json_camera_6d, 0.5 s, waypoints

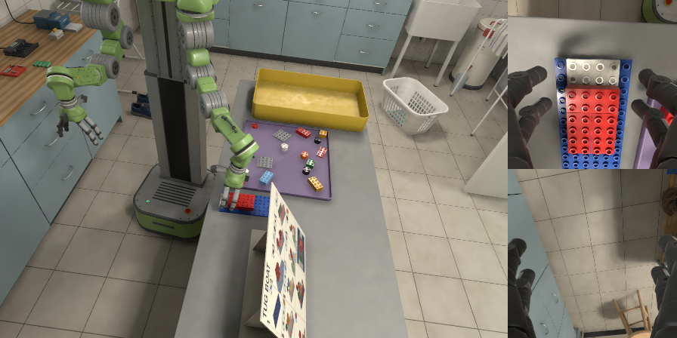R -682 -132 1364, -8 69 72, 97 23 -11, 126, tips 18 -74 147, 18 74 147, -18 74 147, -18 -74 147. L -93 99 1294, -25 67 70, 8 -70 71, 91, tips 18 53 147, 18 -53 147, -18 -53 147, -18 52 147. Base. Camera 1044, 8 -70 -71
{"right": {"position": [-0.682, -0.132, 1.364], "rotation": [0.236, -0.684, 0.690, 0.968, 0.225, -0.108], "gripper": 0.126, "thumb": [0.018, -0.074, 0.147], "index": [0.018, 0.074, 0.147], "middle": [-0.018, 0.074, 0.147], "ring": [-0.018, -0.074, 0.147]}, "left": {"position": [-0.093, 0.099, 1.294], "rotation": [-0.965, -0.232, -0.119, 0.081, -0.701, 0.709], "gripper": 0.091, "thumb": [0.018, 0.053, 0.147], "index": [0.018, -0.053, 0.147], "middle": [-0.018, -0.053, 0.147], "ring": [-0.018, 0.052, 0.147]}, "base": [0.000, 0.000, 0.000]}

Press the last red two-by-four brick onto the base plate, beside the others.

{"right": {"position": [-0.682, -0.132, 1.364], "rotation": [0.236, -0.683, 0.691, 0.968, 0.225, -0.109], "gripper": 0.126, "thumb": [0.018, -0.074, 0.147], "index": [0.018, 0.074, 0.147], "middle": [-0.018, 0.074, 0.147], "ring": [-0.018, -0.074, 0.147]}, "left": {"position": [-0.055, 0.045, 1.309], "rotation": [-0.968, -0.157, -0.197, -0.026, -0.714, 0.700], "gripper": 0.074, "thumb": [0.018, 0.045, 0.147], "index": [0.018, -0.043, 0.147], "middle": [-0.018, -0.044, 0.147], "ring": [-0.018, 0.044, 0.147]}, "base": [0.000, 0.000, 0.000]}
